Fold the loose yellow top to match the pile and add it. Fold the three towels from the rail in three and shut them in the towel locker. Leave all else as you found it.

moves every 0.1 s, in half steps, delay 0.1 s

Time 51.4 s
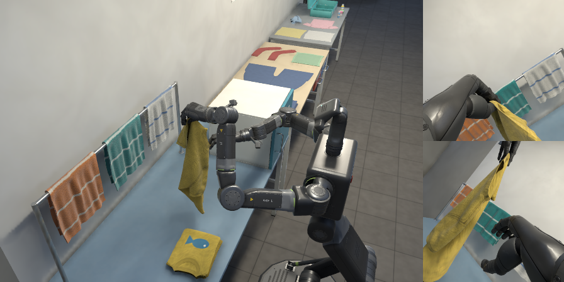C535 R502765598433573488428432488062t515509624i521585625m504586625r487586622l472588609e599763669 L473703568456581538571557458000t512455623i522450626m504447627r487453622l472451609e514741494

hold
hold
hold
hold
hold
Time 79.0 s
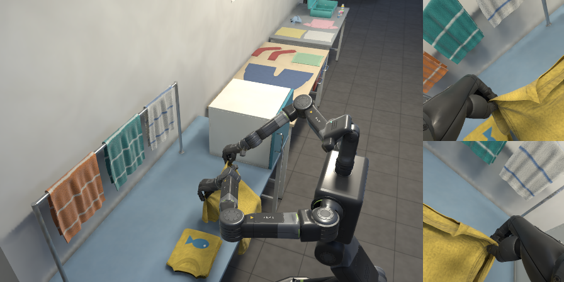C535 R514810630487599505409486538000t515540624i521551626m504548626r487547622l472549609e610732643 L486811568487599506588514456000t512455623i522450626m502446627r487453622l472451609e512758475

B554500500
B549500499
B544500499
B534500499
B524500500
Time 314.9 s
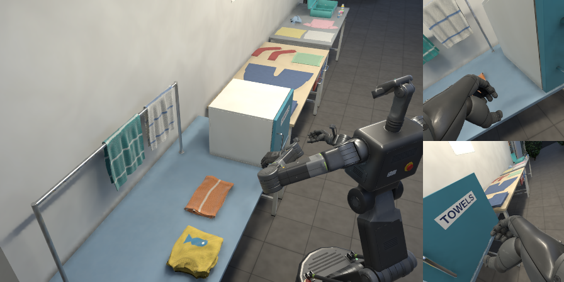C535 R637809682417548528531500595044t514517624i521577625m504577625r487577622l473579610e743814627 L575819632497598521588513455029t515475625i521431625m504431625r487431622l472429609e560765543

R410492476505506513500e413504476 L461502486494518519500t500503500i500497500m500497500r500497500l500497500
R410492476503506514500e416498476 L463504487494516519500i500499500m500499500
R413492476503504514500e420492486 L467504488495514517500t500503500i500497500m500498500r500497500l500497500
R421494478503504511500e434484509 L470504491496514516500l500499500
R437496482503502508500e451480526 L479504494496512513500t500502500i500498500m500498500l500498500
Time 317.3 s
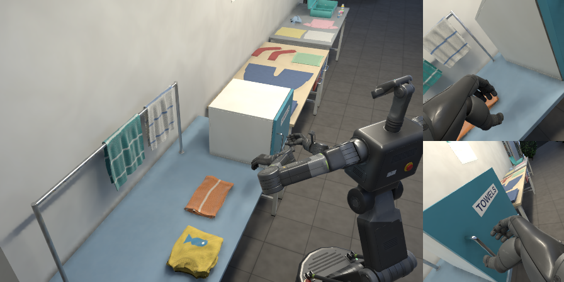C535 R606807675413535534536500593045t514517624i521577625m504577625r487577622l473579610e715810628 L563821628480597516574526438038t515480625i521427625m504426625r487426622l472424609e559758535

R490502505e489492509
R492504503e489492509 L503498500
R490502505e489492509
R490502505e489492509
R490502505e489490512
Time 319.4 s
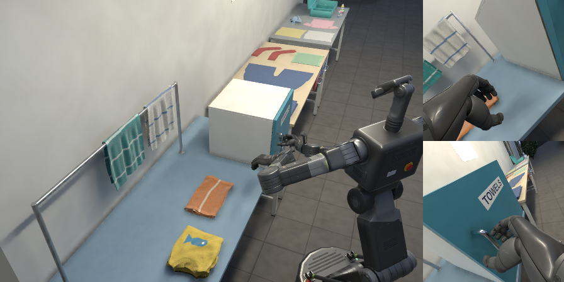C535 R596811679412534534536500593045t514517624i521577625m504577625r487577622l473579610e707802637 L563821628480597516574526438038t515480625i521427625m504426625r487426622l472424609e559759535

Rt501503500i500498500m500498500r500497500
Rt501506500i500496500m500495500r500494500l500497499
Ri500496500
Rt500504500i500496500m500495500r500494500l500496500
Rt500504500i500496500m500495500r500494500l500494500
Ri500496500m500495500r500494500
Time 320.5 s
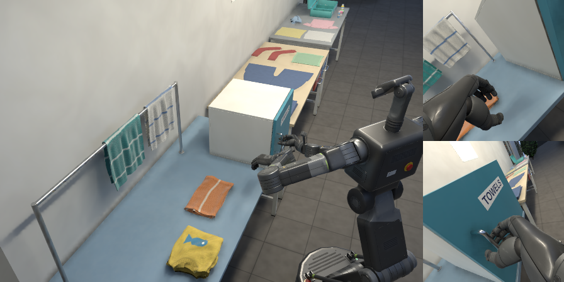C535 R596811679412534534536500593020t515529624i521566625m504563625r487560622l472566609e707802637 L563821628480597516574526438038t515480625i521427625m504426625r487426622l472424609e559759535

Rt500504500i500496500m500495500r500499499l500495500
Rt499504500i500496500m500495500l500495500
Rt499504500i500496500m500494500l500495500
Rt500505500i500496500m500494500l500495500
Rt500505500i500495500m500495500l500495500
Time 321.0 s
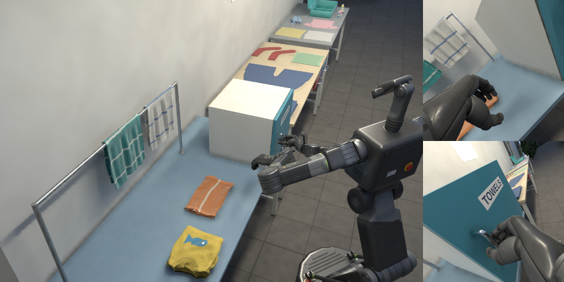C535 R596811679412534534536500593007t515535624i521559625m504554626r487559621l472558609e707802637 L563821628480597516574526438038t515480625i521427625m504426625r487426622l472424609e559759535

Rt500505500i500495500l500496500
Rt500505500i500495500
Rt500504500i500495500
Rt501513495i499494497m501495497r501499500l500495500
Rt503525488i499489494m501491495r501497499
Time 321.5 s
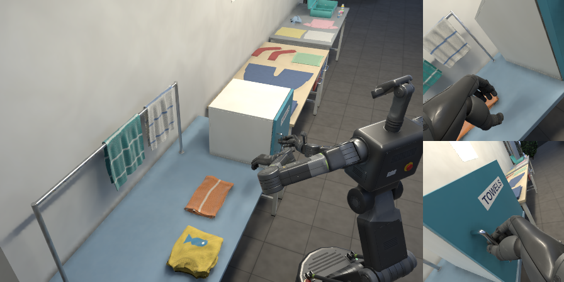C535 R596811679412534534536500593000t515542625i521552625m504551626r487559622l472552609e707802637 L563821628480597516574526438038t515480625i521427625m504426625r487426622l472424609e559759535

Rt504531483i499485492m501489494r501495498
Rt505532481i499483491m501489494r500494498
Rt506534478i497482490
Rt507536476i496482490m502489493
R511498500i498481490
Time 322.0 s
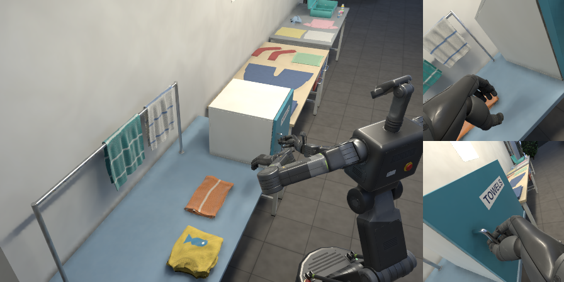C535 R595811678412534534536499593000t513547622i521551624m503549625r487559622l472549609e706802637 L562821628480597516574525438038t515480625i521427625m504426625r487426622l472424609e559759535

R516498501
R520498499497502500500m498488493
R525496499r501493497
R532496498
R539496496
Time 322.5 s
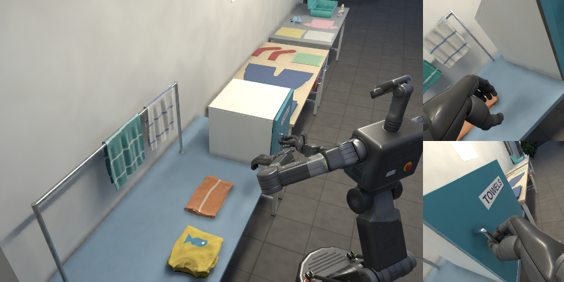C535 R597811678412534534536500593000t515546622i521552624m507549625r487559622l472549609e707803636 L562821628481597516574525438038t515480625i521427625m504426625r487426622l472424609e559759535

R539496496
R538496497
R540498499499500501500
R542498499499498501500
R548498498
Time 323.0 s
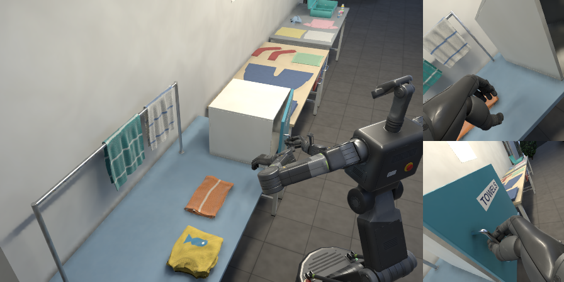C535 R606811675412534534536500593000t515547622i521552624m507549625r487559622l471549609e717806636 L563821628480597516574526438038t515480625i521427625m504426625r487426622l472424609e559759535

R554498498499498501500
R557498498
R558498500
R559498501
R558498502499498501500
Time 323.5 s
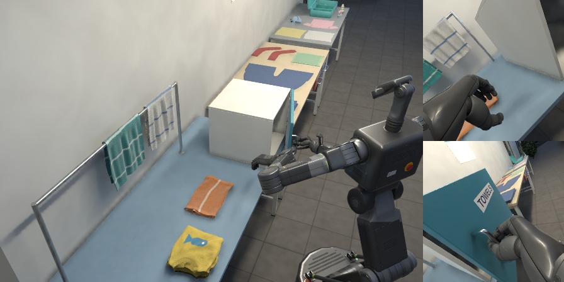C535 R617811674412535533535500594000t515547622i521552624m507549625r487559622l471549609e726809636 L563821628480597517574526438038t515480625i521427625m504426625r487426622l472424609e559759535

R554498504
R545498504
R536498506
R524498506
hold
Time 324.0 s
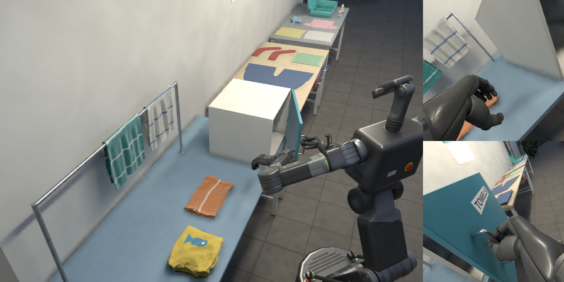C535 R628811674412535531534500594000t515547622i521552624m507549625r487559622l471550610e739810636 L563821628480597517574526438038t515480625i521427625m504426625r487426622l472424609e559758535

R506498505
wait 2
R507498507
R516498507500500503500
R530498509500498503500
R543500513
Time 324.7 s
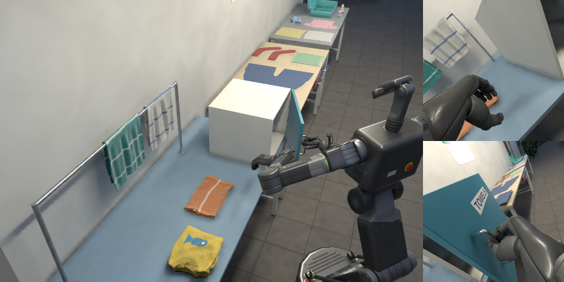C535 R629811674412535531533500594000t515547622i521552624m507549625r487559622l471550610e740810636 L563821628480597516574526438038t515480625i521427625m504426625r487426622l472424609e559758535

R554500515499496501500
R560500518499496501500l502497499
R566500521500496503500
R566500523500496503500
R566500526500494503500
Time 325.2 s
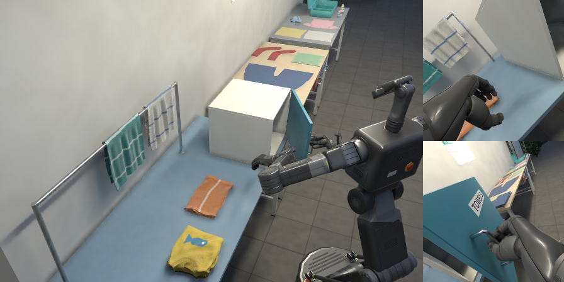C535 R641811675411534529530500595000t515546622i521552624m507548625r487558621l471549610e753808636 L563820628480597517574526438038t515480625i521427625m504426625r487426622l472424609e559758535

R566500529499494501500l502498499
R565500531497494503500
R563500532497494503500
R562500533497494503500
R562500536499494501500
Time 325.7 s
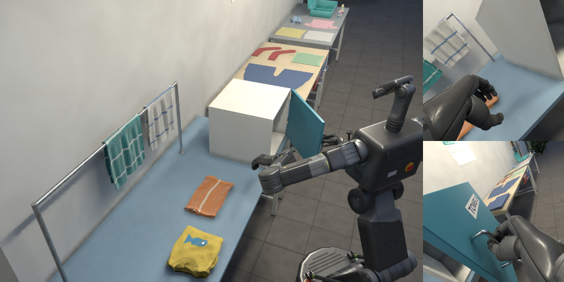C535 R656811679409534524526500597000t515546622i521552624m507548625r487557621l471550610e771801637 L563820627480597517574526438038t515480625i521427625m504426625r487426622l472424609e559758535

R561502538500492503500
R559502539500490503500
R555502541499490501500
R551502539497492503500
R542502537497494503500
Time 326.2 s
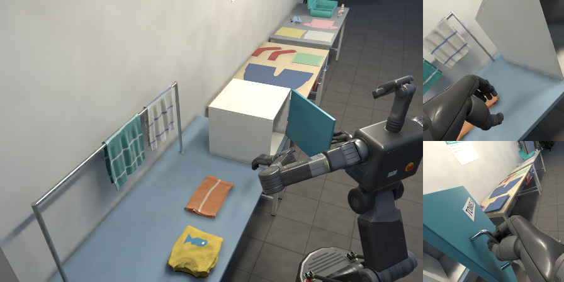C535 R672811687408535517518499598000t515546622i521552624m507548625r487557621l471550609e788788637 L563820627480597517574526438038t515480625i521427625m504426625r487426622l472424609e559758535

R532502530497494503500
R519502523
R509502517
hold
hold
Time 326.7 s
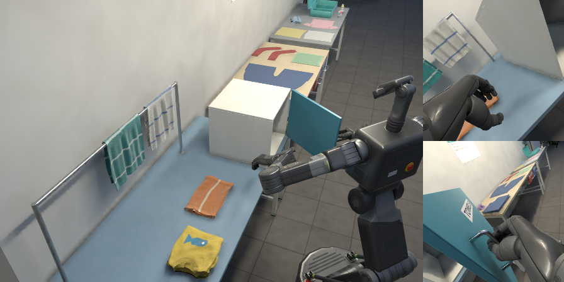C535 R678811691407535514515499599000t515546622i521552624m507548625r487557621l471550610e792784637 L563820628480597517574526438038t515480625i521427625m504426625r487426622l472424609e559758535

hold
R500500503500500500500
hold
hold
hold
hold
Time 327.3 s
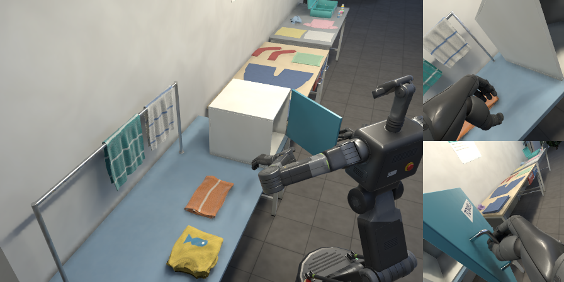C535 R678811691408535514514498599000t515547622i521552625m507548625r487557621l471550610e792784637 L563820628480597517574526438038t515480625i521427625m504426625r487426622l472424609e559758535

R500500500500500500500
Rt506535476m498490494
Rt506534476i499481489
Rt505533476m497491494
Rt505532477i499481490m497491495
Rt504523484i501487494m499496497r501498499l501501500
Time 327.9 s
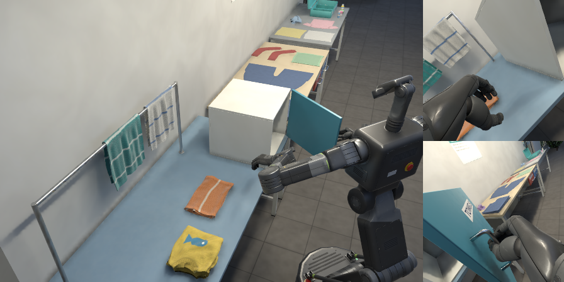C535 R678811691408536515514497599000t513548621i519553624m502548624r487557621l470550610e792784637 L563820628480597516574526438038t515480625i521427625m504426625r487426622l472424609e559758535

Rt502500496i502502500m500507501r500504500l501507500
Rt500480502i502516503m499517503r500505500l502516500
Rt499475503i501518503m500520503r500506500l501516500
Rt499480504i500513502m500512501r500506500l502509499
Rt500492502i499504500m501505500l501505499
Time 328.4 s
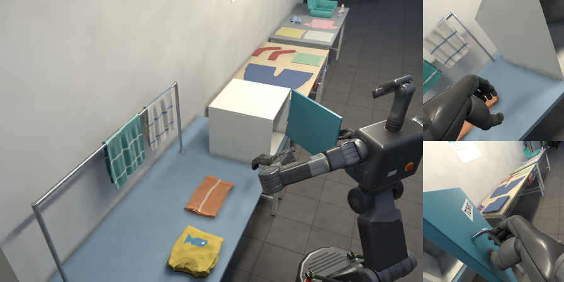C535 R678811691408536514514498599026t513527622i523569627m502566626r487565621l472567610e792784637 L563821628480597516574526438038t515480625i521427625m504426625r487426622l472424609e559758535

Ri499499500m501501500
R501498501t501501501i499499499
Ri499499500
Ri500499499
Rt501501500m501500499
Ri500499499
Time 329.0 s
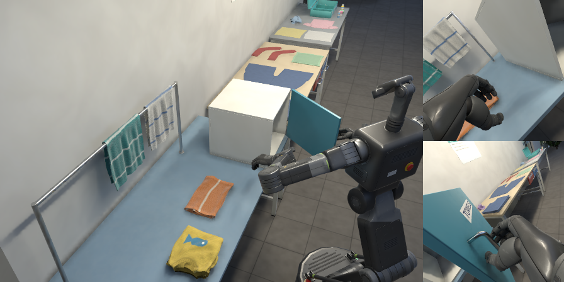C535 R678811691408535514514498599026t514526624i522567626m504567626r487567621l472569609e792784637 L563821628480597516574526438038t515480625i521427625m504426625r487426622l472424609e559758535

hold
Rt501501501i499499500m500499500
hold
R499500501497500503500
R499500501496500504500
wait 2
R507498504
R513496507500502500500e507500490
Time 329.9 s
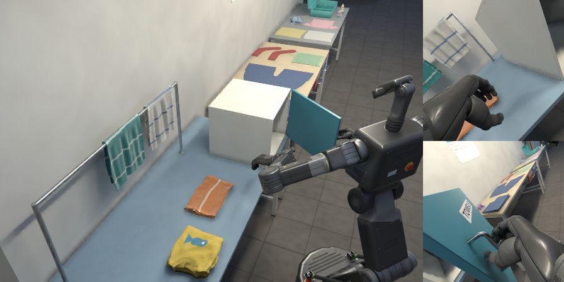C535 R678811691407534514515500599024t515527625i521566625m504566625r487567621l472569609e792784637 L563821628480597516574526438038t515480625i521427625m504426625r487426622l472424609e559758535

R526494505500504500500e514500480
R534494499500506500500e520500470
R544492492500506500500e527496462
R546490483500506500500t500504500i500497500m500497500r500498500l500497500e530496454
R550492470500508500500t500506498i500497499m500499499r500496500l500496500e532500440
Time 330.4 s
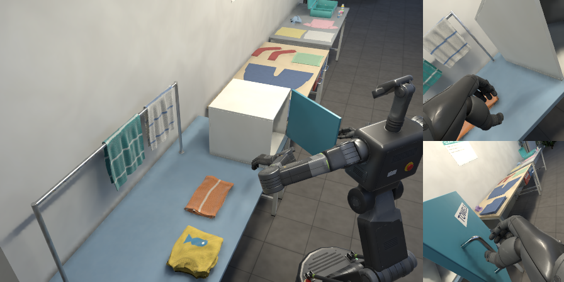C535 R684810691407534517518500598024t515527625i521566625m504566625r487567621l472569609e796784632 L563821628480597516574526438038t515480625i521427625m504426625r487426622l472424609e559758535

R548494460500512500500t501517495i500491498m500496499r500495500l500495500e527508424
R534498452500514500500t500503500i500497500m500496500e513524419
R513498449500514500500t501510497i500495498m500497499e496538422
R488500440500514500500t499493502i500502501m500500501e478552430
R471498432501514501500t500503499i500498500m500499500e465558432
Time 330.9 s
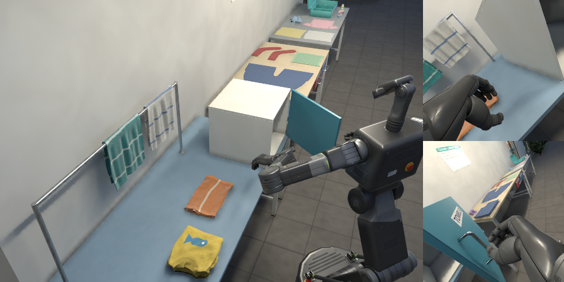C535 R694809682410535525527500596007t516538623i521559624m504561625r487562621l472564609e801787615 L563820628480597517574526438038t515480625i521427625m504426625r487426622l472424609e559758535

R464500428500516500500t501515494i500491497m500495498e455560431
R461500430500518500500t500499501i500501500m500499500e445562427
R450502436500520500500t501506498i500497499m500497499e423570425
R437504444499522501500t499489504i500505502m500502502e400576423
R425504460499524501500t499491503m500502501e379576430
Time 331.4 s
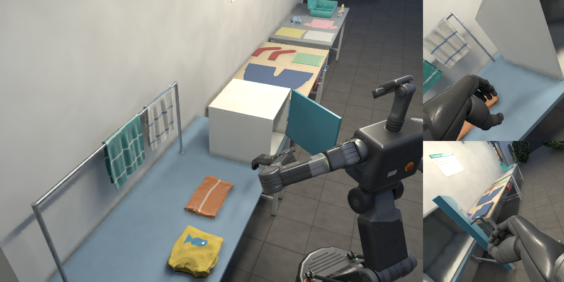C535 R684809665415535539542500591000t516543621i521556624m504558624r487562621l472564609e784805594 L563820628480597517574526438038t515480625i521427625m504426625r487426622l472424609e559758535

R420506477500524500500e369566443
R424504500500524500500e370552466
R431500521500522500500e385540502
R435500543499522501500e397532546
R437500559500522500500e402524575
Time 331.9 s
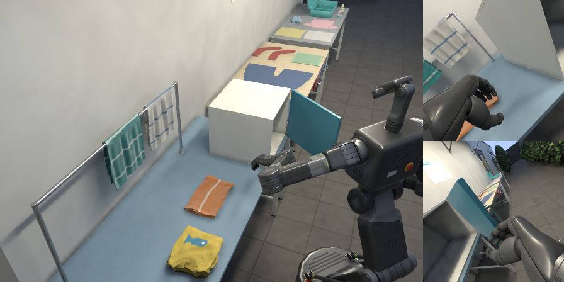C535 R668810662423534554558500582012t515534625i521561625m504561625r487562621l472564609e760816587 L563821627480597517574526438038t515480625i521427625m504426625r487426622l472424609e559758535

R437500570500524500500e398516571
R443500573500524500500e396506553
R453498571500524500500
R465498566500522500500
R486500556499518501500e449494540
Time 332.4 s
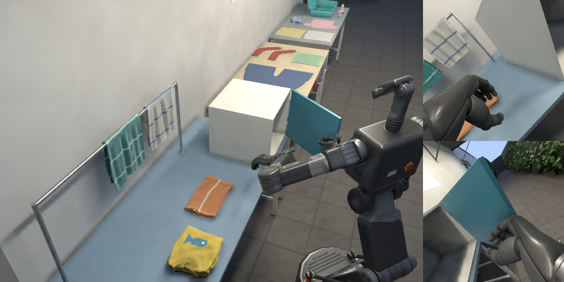C535 R653810680437534570574499567012t515533625i521561625m504561625r487562621l472564609e732819602 L563821628480597516574526438038t515480625i521427625m504426625r487426622l472424609e559758535

R504500545499514501500e480494547
R525498535500510500500e507496539
R536498529500506500500e519498521
R547500523500504500500e531500508
R553500520e537502504
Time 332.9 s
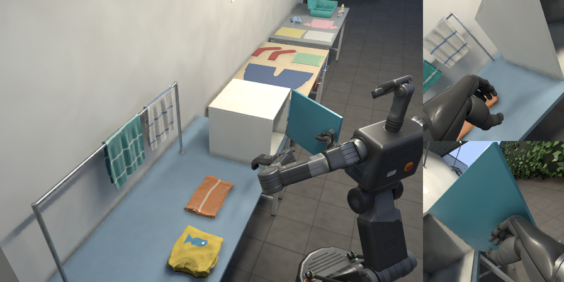C535 R655810689443534575580500560012t515533625i521561625m504560625r487562621l472564609e731818609 L563821628480597516574526438038t515480625i521427625m504426625r487426622l472424609e559759535

R554498518500502500500e541502503
R554498521500502500500e540500504
R552498524500504500500e537498504
R552500527e534498507
R549500530500504500500e531496510
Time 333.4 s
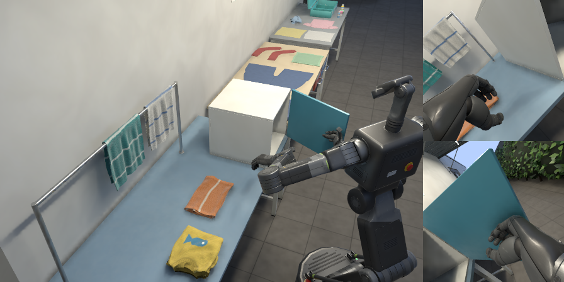C535 R668810694445534576581500559012t515533625i521561625m504561625r487562621l472564609e740818610 L563820628480597517574526438038t515480625i521427625m504426625r487426622l472424609e559758535

R549498532
R546498535500504500500
R548500537e520498502
R545500537
R542498537500502500500
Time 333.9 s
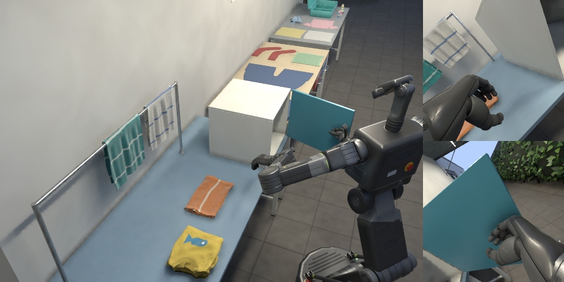C535 R680810702447534578583500556012t515533625i521561625m504561625r487562621l472564609e749818612 L563821628480597516574526438038t515480625i521427625m504426625r487426622l472424609e559759535

R539498537
R538500538500502500500
R538500538500502500500
R537500537
R532498536500502500500e518490519
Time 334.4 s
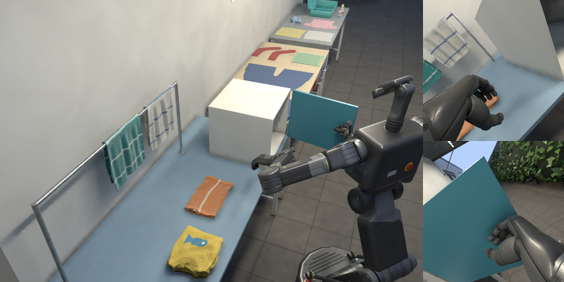C535 R688810710448534578583500555012t515533625i521561625m504561625r487562621l472564609e753816615 L563821628480597516574526438038t515480625i521427625m504426625r487426622l472424609e559758535

R528498532e516490521
R521498528500502500500
R516500521
hold
hold
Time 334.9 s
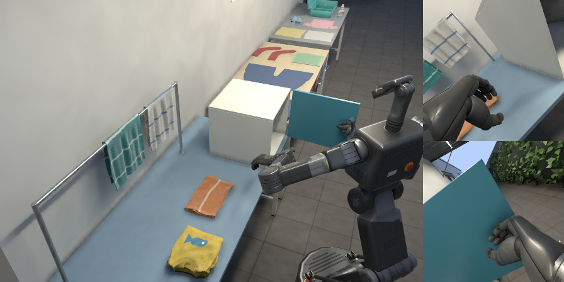C535 R694810718449534579584500554012t515533625i521561625m504561625r487562621l472564609e756814619 L563821628480597516574526438038t515480625i521427625m504426625r487426622l472424609e559758535

hold
R503500500
R504500504
R509500508
R509498511
R510498510
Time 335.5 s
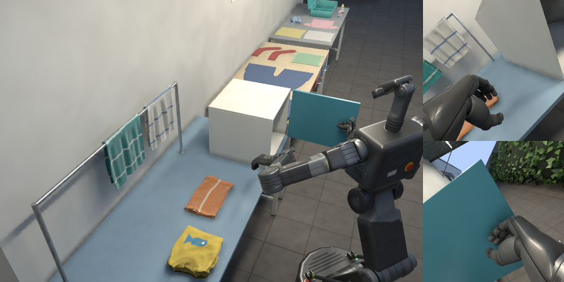C535 R695810719449534579584500554012t515533625i521561625m504561625r487562621l472564609e757814619 L563821628480597516574526438038t515480625i521427625m504426625r487426622l472424609e559758535

R510498510
R512500511
R510500512
R510500512
R509498511
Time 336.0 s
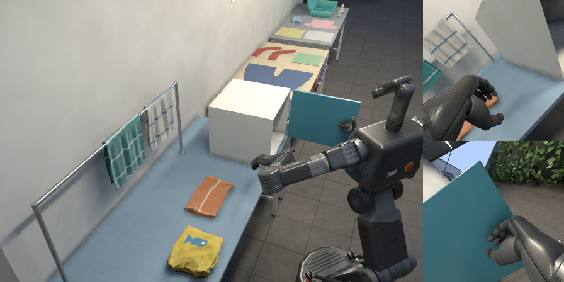C535 R697810721449534579584500554012t515533625i521561625m504561625r487562621l472564609e757814620 L563821628480597516574526438038t515480625i521427625m504426625r487426622l472424609e559758535

R509498511
R509498511
R509500511499500501500
R509500511
R509500511
